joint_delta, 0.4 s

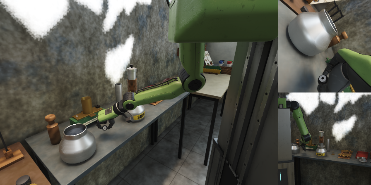R joints -18 19 92 -24 -8, 407 -314 51, 24 -36 -90, 95 27 15, 12, tips 15 28 124, 15 65 125, 6 44 67, -10 41 59. Torso joints 917. Base. Camera 170 320 480, 8 -94 -34, -100 -7 -2

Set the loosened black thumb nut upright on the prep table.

R484492515498296488t500505499i500496499m500500500r500500500 B500500500
